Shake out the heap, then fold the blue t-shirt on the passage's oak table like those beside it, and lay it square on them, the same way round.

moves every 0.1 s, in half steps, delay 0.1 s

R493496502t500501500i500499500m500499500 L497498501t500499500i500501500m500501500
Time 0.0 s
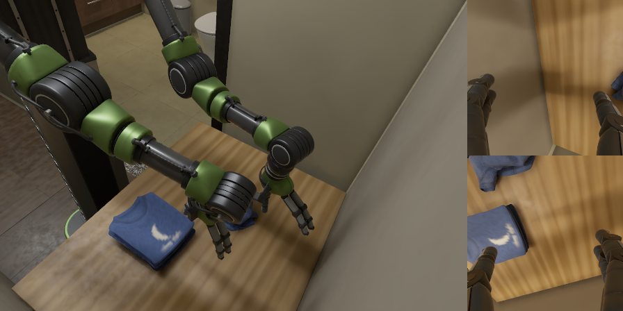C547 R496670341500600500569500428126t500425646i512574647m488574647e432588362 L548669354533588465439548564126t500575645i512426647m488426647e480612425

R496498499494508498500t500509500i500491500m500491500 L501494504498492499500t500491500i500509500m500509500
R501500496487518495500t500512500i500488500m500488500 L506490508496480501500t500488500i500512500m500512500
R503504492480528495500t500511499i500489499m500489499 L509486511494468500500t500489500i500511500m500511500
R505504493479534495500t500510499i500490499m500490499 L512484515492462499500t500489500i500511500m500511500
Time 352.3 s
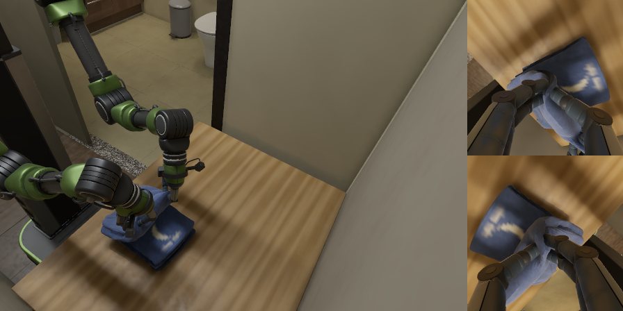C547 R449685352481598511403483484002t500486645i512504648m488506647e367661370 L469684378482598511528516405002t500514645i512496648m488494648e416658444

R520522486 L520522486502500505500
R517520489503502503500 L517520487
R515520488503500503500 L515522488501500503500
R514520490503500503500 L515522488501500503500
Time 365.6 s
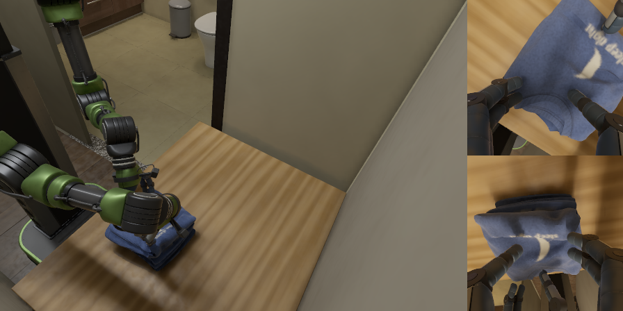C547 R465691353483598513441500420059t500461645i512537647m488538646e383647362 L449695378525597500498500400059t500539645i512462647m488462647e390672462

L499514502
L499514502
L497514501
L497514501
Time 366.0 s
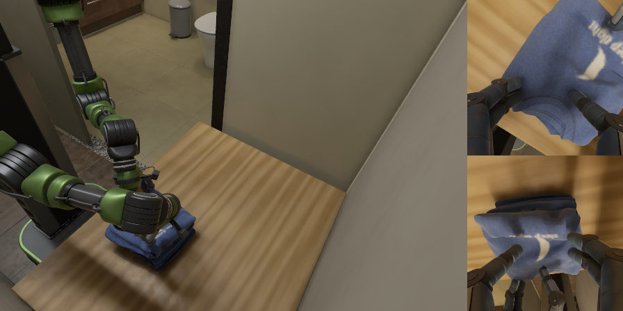C547 R465691353483598513441500420059t500461645i512537647m488538646e383647362 L449697378525597500498500400059t500539645i512462647m488462647e389673463

L497514501
L499514502
L499514502
L499514502
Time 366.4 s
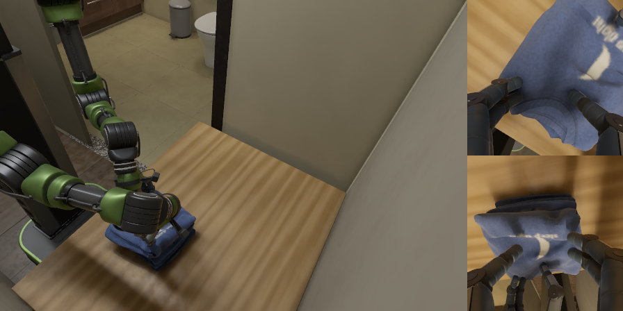C547 R465691353483598513441500420059t500461645i512537647m488538646e383647362 L449700378526597500498500400059t500539645i512462647m488462647e389673464

L497514501
L497514501
L497514501
L497514501
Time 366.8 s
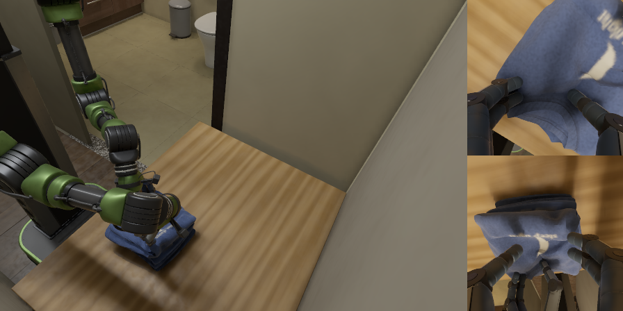C547 R465691353483598513441500420059t500461645i512537647m488538646e383647362 L449702378526597500498500400059t500539645i512462647m488462647e388673464

L500514500
L500512500
hold
hold
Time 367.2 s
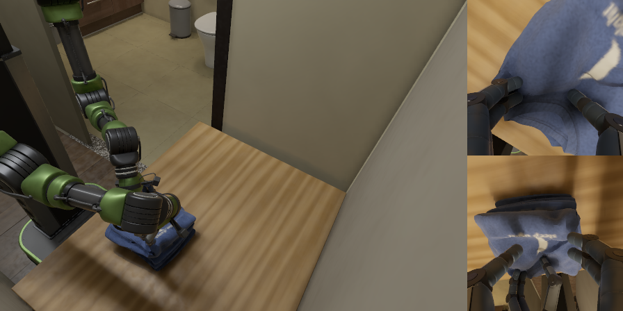C547 R465691353483598513441500420059t500461645i512537647m488538646e383647362 L449704378526597500498500400059t500539645i512462647m488462646e388673465

L499498502
hold
hold
hold
hold
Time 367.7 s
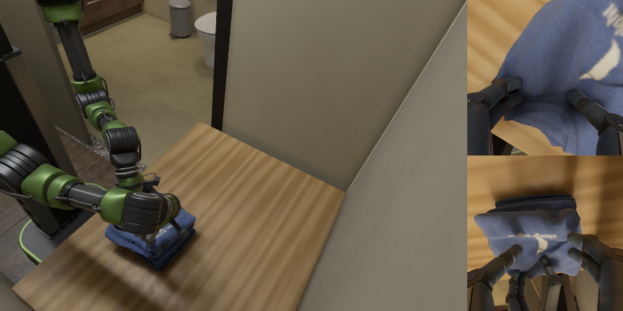C547 R465691353483598513441500420059t500461645i512537647m488538646e383647362 L449704378525597500498501400059t500539645i512462647m488462646e388673465

Lt500500501
hold
R499504502 L499500502498500499500m500500501
R499508504
R499512504 Lt500500499
R498512506
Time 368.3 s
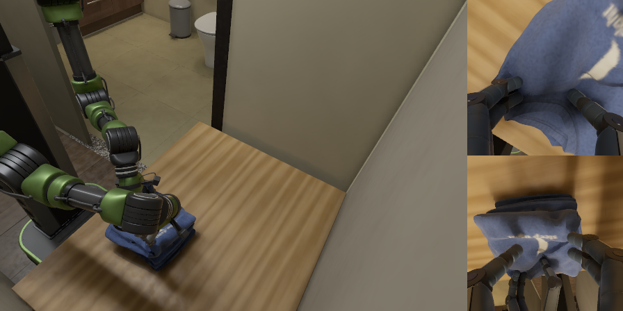C547 R465691353483598513441500420059t500461645i512537647m488538646e383647362 L449704378526597499498500400059t500539646i512462647m488463647e388673465

R501512504
R501514504 Lm500499500
R501514504
R501514504
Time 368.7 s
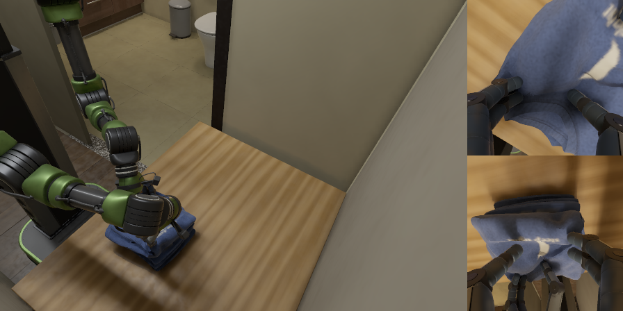C547 R465694353483598513441500420059t500461645i512537647m488538646e383647363 L449704378526597499498500400059t500539645i512462647m488463647e388673465

R501512503
R501512503
R502512501
R503512499
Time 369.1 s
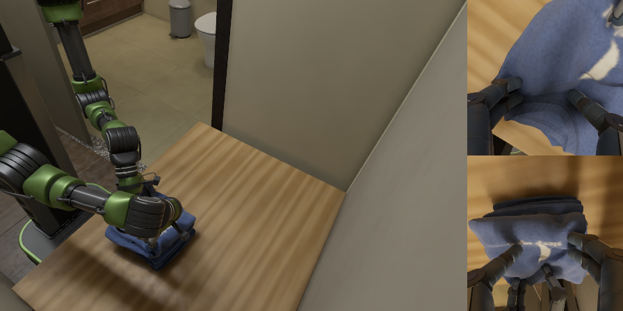C547 R465696354483598513441500420059t500461645i512537647m488538646e384647363 L449704378526597499498500400059t500539645i512462647m488463647e388673465

R506512496 Lm500499500
R506510496 Li500499499
R506508496
R505506498
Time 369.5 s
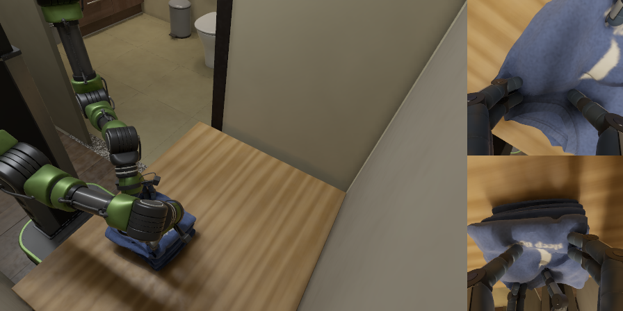C547 R467698353483598513441500420059t500461645i512537647m488538646e385645362 L449704378526597499498500400059t500539645i512462646m488462647e388673465

R505506498 Li500499500
R505506498
R506506496 Li500500501
R506504496
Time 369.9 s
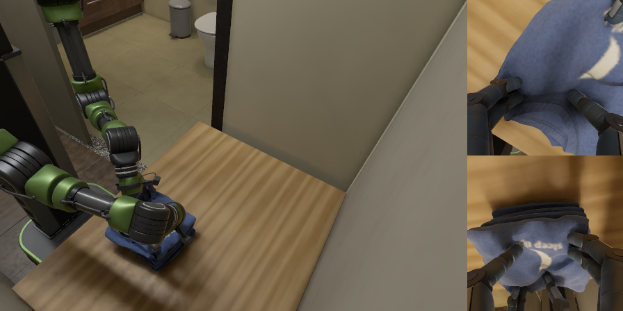C547 R467700352483598513441500420059t500461645i512537647m488538646e386644362 L449704378526597499498500400059t500539645i512462646m488462647e388673465

R506502496
R506502496
R506502494
R506504494
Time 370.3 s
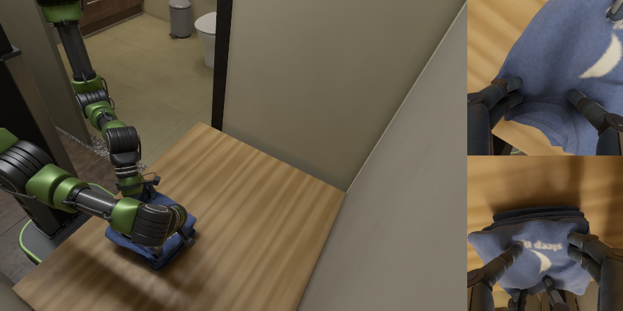C547 R469700352483598513441500420059t500461645i512537647m488538646e387643361 L449704378526597499498500400059t500539645i512462647m488462647e388673465

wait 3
Lm500498500
hold
hold
R499500502
R499504502
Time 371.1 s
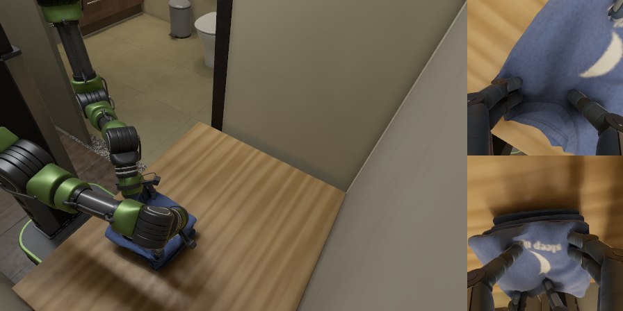C547 R470701351483598513441500420059t500461645i512537647m488538646e388641361 L449704378526597499498500400059t500539645i512462647m488462646e388673465

R500508500500498500500
R500510500
R500512500
R500512500
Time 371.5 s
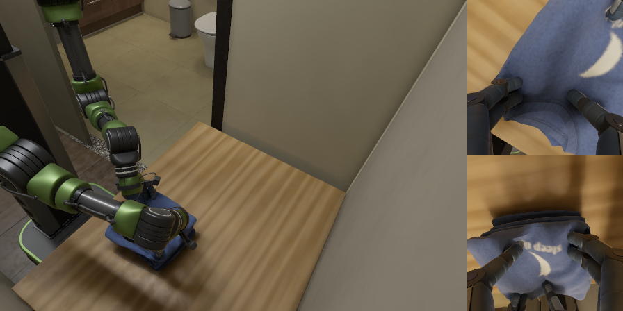C547 R470702351482598513441500419059t500461645i512537647m488538646e389640360 L449704378526597499498500400059t500539645i512462647m488462646e388673465

R500512500 Lm500499501
R500512500i500501500
R497498501
L500500500
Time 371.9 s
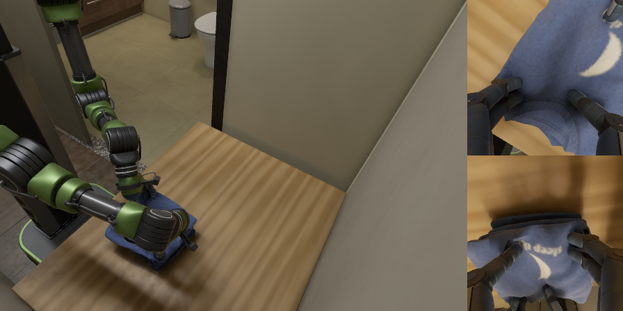C547 R470704351482598513441500419059t500461645i512537646m488538646e389639360 L449703378526597499498500400059t500539645i512462647m488463647e388673465

Rt500499500 L500500500
Rm500500501
Ri500501501 Li500499500
hold
Lm500498500
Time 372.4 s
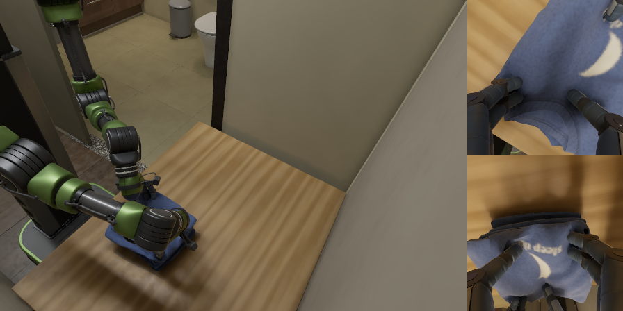C547 R470703351482598513441500419059t500461645i512537647m488538647e389640360 L449703378526597499498500400059t500539645i512462647m488462647e388673465

R499498502
R499496502
R499492502
R498490499m500500499
R498488499t500501500i500501500 Lm500499500
R500484500
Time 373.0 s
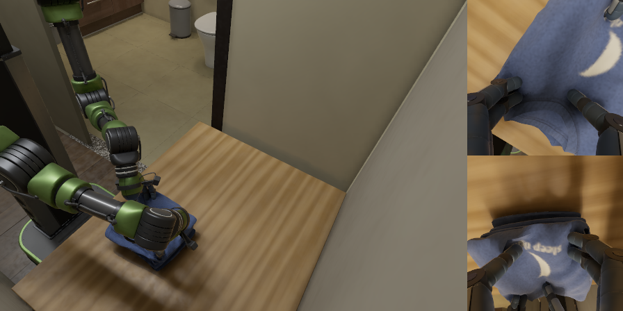C547 R470702351482598513441500419060t500461645i512538647m488538647e389640360 L449703378526597499498500400059t500539645i512462647m488462647e388673465

R500482500500502500500
R500480500i500500499 Li500500501
R499480502
R500478500i500499500
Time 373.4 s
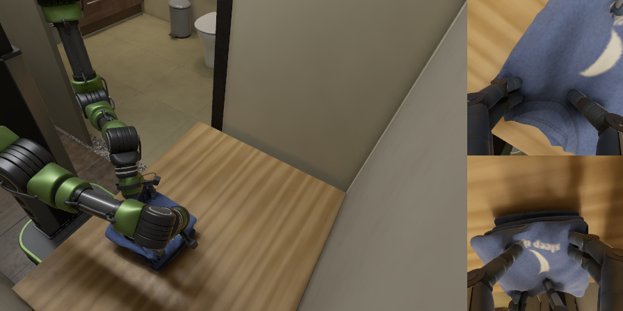C547 R470700350482598513441500419059t500461645i512538647m488538646e389640360 L449703378526597499498500400059t500539645i512462647m488462647e388673465

R500476500 Li500501500
R500472500
R500470500
R500468500t500499500 Li500500499
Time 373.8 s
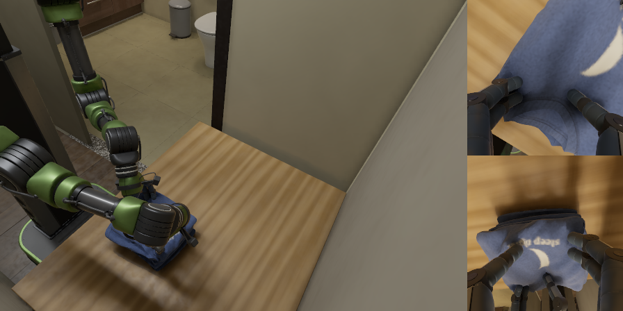C547 R471697350483598513441500419059t500462645i512538647m488538646e389640360 L449703378526597499498500400059t500539645i512462647m488462647e388673465

R500466500
R500462500 Lt500500501m500499500
R500468500
hold
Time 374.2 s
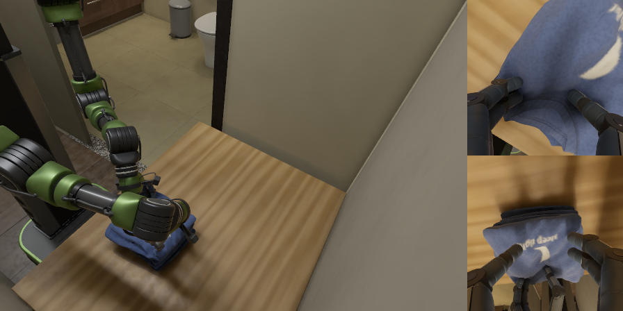C547 R471691350483598513441500419059t500461645i512537647m488538646e389640360 L449703378526597499498500400059t500539645i512463646m488462647e388673465

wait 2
Lt500500499
hold
Rt500494500i500506500m500506500 Lt500506500i500494501m500493500
R498498499t500486500i500515500m500515500 L499496502t500515500i500483500m500482499
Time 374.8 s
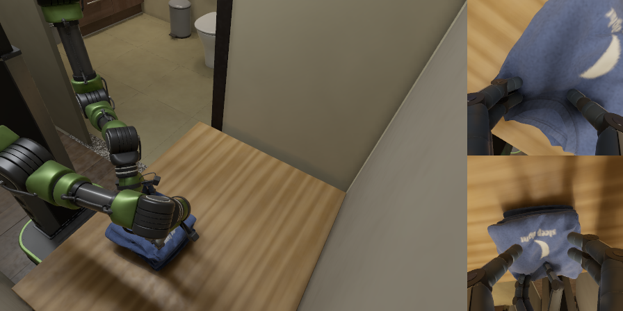C547 R471689350483598513441500419059t500461645i512537647m488538646e390639360 L449704378526597499498500400059t500538645i512462646m488462647e388673465

R499494497t500479500i500522500m500522500 L499492502t500522500i500472499m500471498
R499492497 L499488502t500522499i500473497m500471497
R497488497 L497482501t500516499i500488499m500478497
R495486496 L498478499t500510498i500501500m500495499
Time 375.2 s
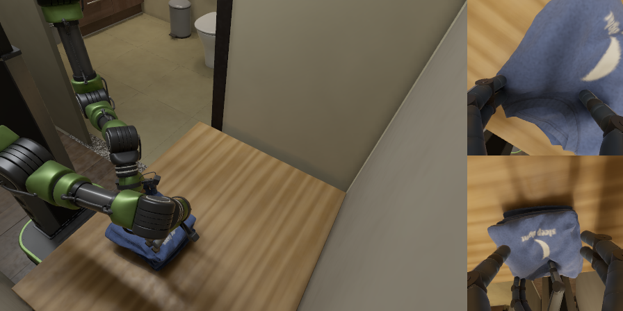C547 R471688350482598513441500419101t500440646i512558647m488559647e390639360 L449703378526597499498500400111t500561646i512434646m488433645e388673465

R495482496 L498474499t500503500i500504501m500504502
R493480495t500499500 L498470499t500493502i500506502m500511504
R493478495 L497468501t500497501i500502501m500506502
R491476495 L497466501t500497501i500502501m500504501
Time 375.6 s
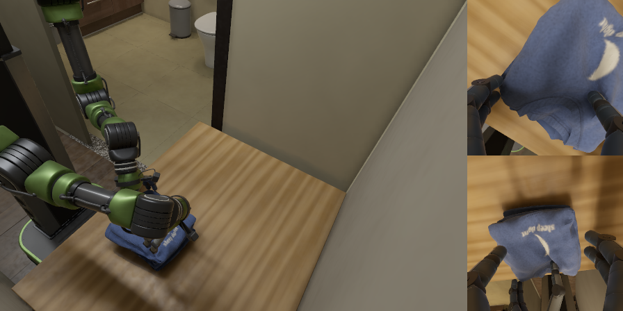C547 R471686349483598513441500419104t500439646i512560647m488560646e390639359 L449699378526597499498500400112t500565645i512438647m488433646e389673464

R489478494 L499466502t500494501i500506501m500506501
R489478494497500497500 L502466505501502503500t500488502i500510501m500509502
R487478494495500496500 L506468508500502506500t500487501i500511500m500510501
R484478492494500494500 L510468514501504509500t500505499i500495499m500498499
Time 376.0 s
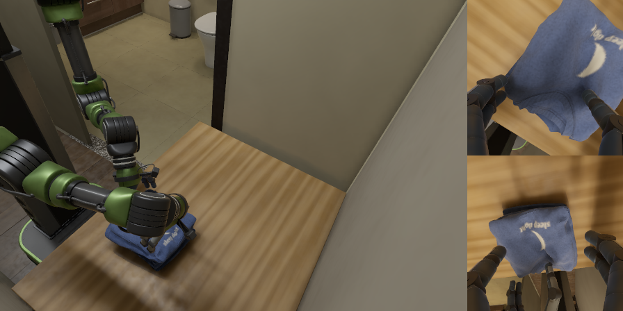C547 R470683348483598513441500420105t500438646i512560647m488560646e389639359 L449694378525597499498500400097t500557647i512444648m488441648e390672462

R481476489494500494500 L517468519501504509500t500509498
R477476488494500492500 L522466527501504509500t500509498i500492499
R473472486494498492500 L527462533501504509500
R469472485494498492500 L531458538501504509500
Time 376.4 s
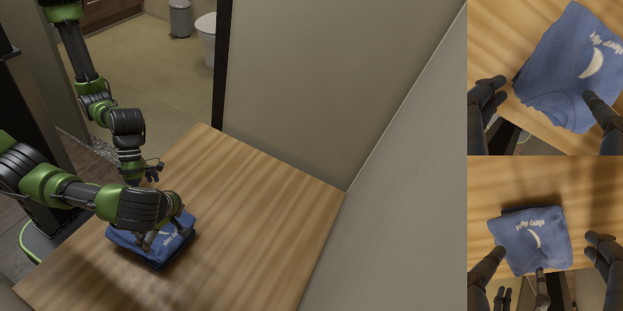C547 R467679346487599509441500420105t500438646i512560647m488560646e386643359 L451689381521598499495500400103t500561646i512440647m488440647e393671461

R466470482494500494500 L536458542501504509500
R464468481494500494500 L541456546501504509500
R461466478494500494500 L546452550501502509500
R459464477496500492500 L549450555501504509500
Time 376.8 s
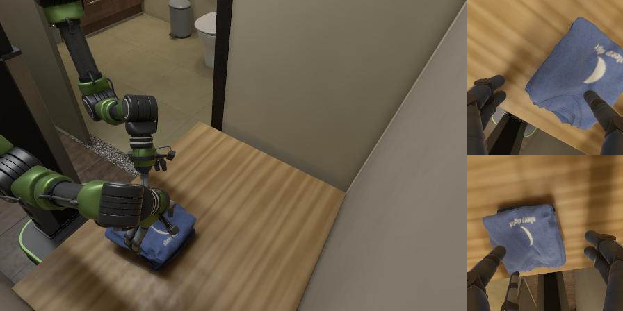C547 R462675343491599506441500419105t500438646i512560647m488560646e382647359 L457682387516599499493500400105t500562645i512439647m488440647e398670460

R455464476496500492500 L550448557501504509500
R455462476494500494500 L551448560501504511500
R453462475494500494500 L554446563501504509500
R454460474494500494500 L556444564501504509500
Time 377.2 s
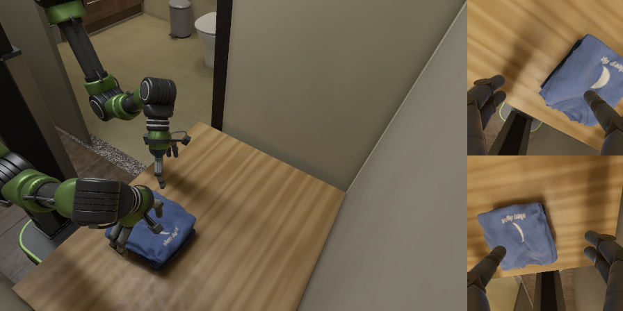C547 R456669339496600503441500419105t500438646i512560647m488560646e378650358 L465674396510599499491500400105t500562645i512439647m488440647e405668459

R455462476496500494500 L551448560501502509500
R469474485 L534464542
R482486492 L517482523
hold
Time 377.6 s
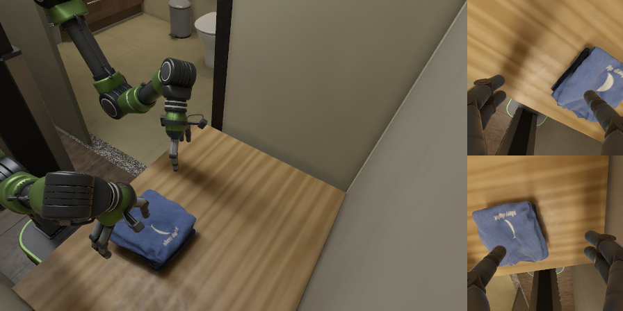C547 R449663335499600500441500419105t500438646i512560647m488560646e374652356 L474666405505600499490499401105t500562645i512439647m488440647e415664459

hold
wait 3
L498498499
L496498499
hold
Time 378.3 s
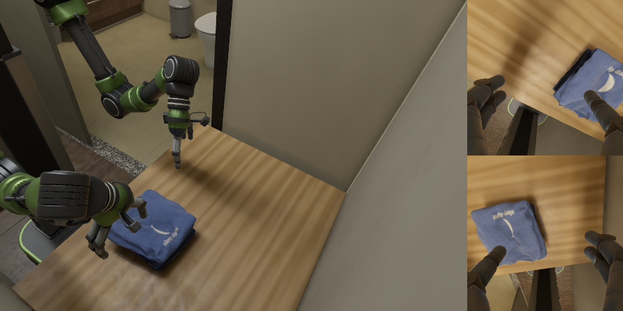C547 R448663334499600500441500419105t500438646i512560647m488560646e374652356 L475665406505600499490500401105t500562645i512439647m488440647e416664459

hold
hold
hold
R497494501 L497494501
R497484501e502484501 L497484501e503482499
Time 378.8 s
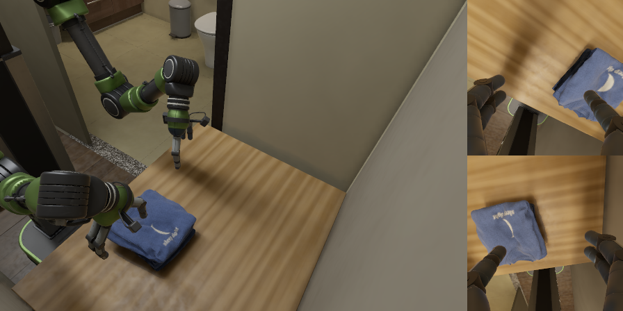C547 R448663334499600500441500419105t500438646i512560647m488560646e374652356 L474665406505600499490500401105t500562645i512439647m488440647e415664458

R497468501e500468500 L497468501e503466499
R499450502e503452499 L499450502e503450499
R497438501e505442498 L497438501e506442496
R497432501e505440498 L497432501e508440494
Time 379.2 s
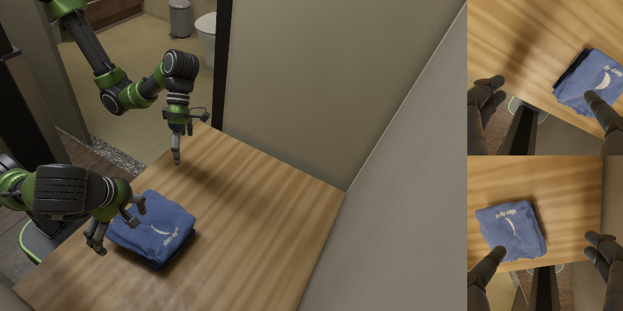C547 R449656334499600500441500419105t500438646i512560647m488560646e374646356 L474659406505600499490500401105t500562645i512439647m488440647e416658458

R497434501e505440498 L498436499e508440496
R497440501e503442499 L498440499e505442498
R497444501e503444499 L497444501e503442499
R497444501e500444500 L497444501e503444499
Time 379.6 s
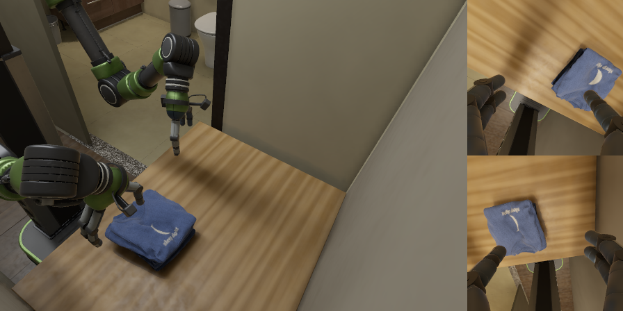C547 R448646334499600500441500419105t500438646i512560647m488560646e375636356 L474648406505600499490500401105t500562645i512439647m488440647e416648458

R497446501e500444500 L497446501e503444499
R497444501e503444499 L499444502e503444499
R499444502e503444499 L499444502e503444499
R499446502e502444501 L499446502e503444499
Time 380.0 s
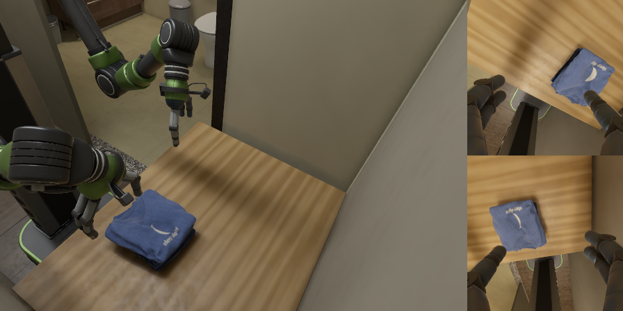C547 R448638334499600500441500419105t500438646i512560647m488560646e375630356 L474641406505600499490500401105t500562645i512439647m488440647e416641458

R499446502e500444500 L497446501e501444498
R497450501e497446501 L497452501e497446501
R497460501e497452501 L497460501e495452502
Le497468501
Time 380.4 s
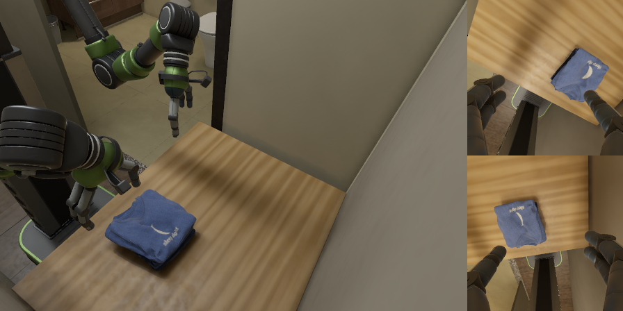C547 R449629334499600500441500419105t500438646i512560647m488560646e374619356 L474632406505600499490500401105t500562645i512439647m488440647e416631458

hold
L497496501
hold
hold
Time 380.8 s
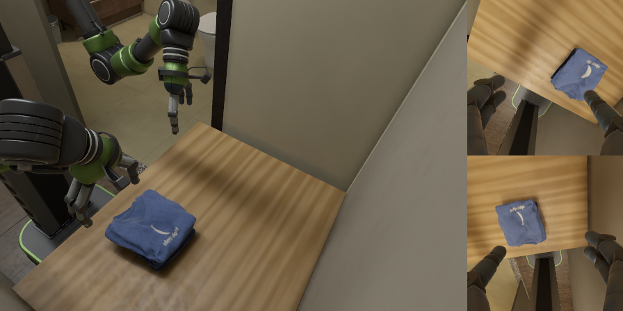C547 R449628334499600500441500419105t500438646i512560647m488560646e374617356 L474630406505600499490500401105t500562645i512439647m488440647e415629459

hold
hold
hold
hold
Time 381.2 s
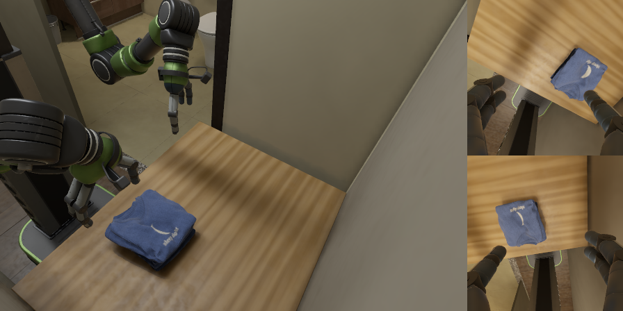C547 R449628334499600500441500419105t500438646i512560647m488560646e374617356 L474630406505600499490500401105t500562645i512439647m488440647e415629459

hold
hold
hold
hold
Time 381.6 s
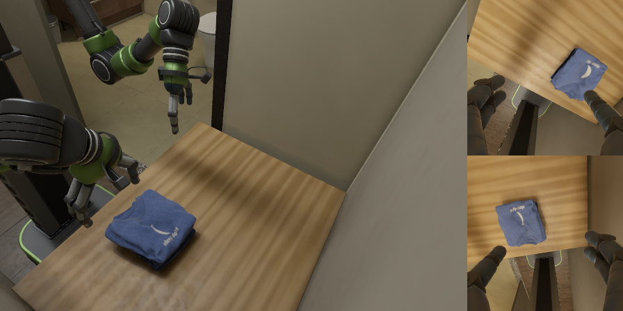C547 R449628334499600500441500419105t500438646i512560647m488560646e374617356 L474630406505600499490500401105t500562645i512439647m488440647e415629459

done
